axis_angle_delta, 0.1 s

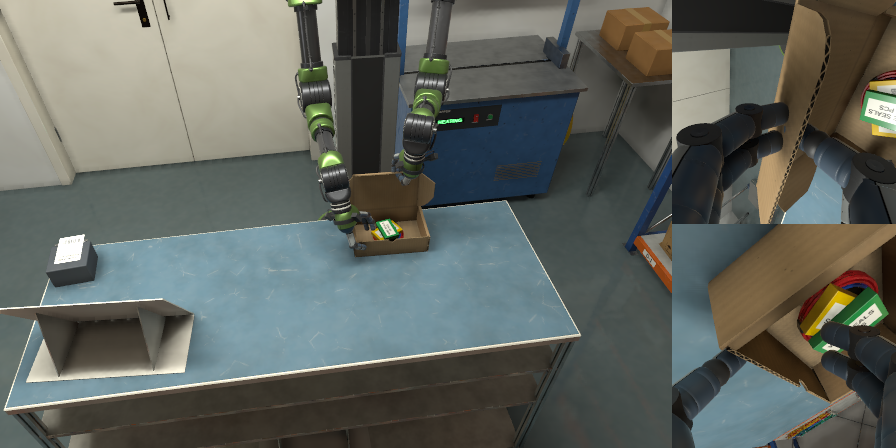R 587 -80 872, -10 52 -85, -86 38 34, 52, tips 0 -35 146, 12 34 147, -12 34 147. L 483 31 1041, -64 -17 -75, 74 13 -66, 0, tips 0 9 145, 12 -4 145, -12 -6 145. Base. Camera 1755 -231 2055, -72 4 -69, 8 100 -3

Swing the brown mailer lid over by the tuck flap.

right position: 0.2 0.0 0.3; gripper: 5.2; thumb: 0.0 0.0 -0.1; index: 0.0 0.0 0.0
left position: -0.1 0.0 0.0; rotation: 0.57 -0.70 0.44 0.2; thumb: 0.0 -0.1 0.0; index: 0.0 0.1 0.0; middle: 0.0 0.1 0.0
base: 0.0 0.0 0.0
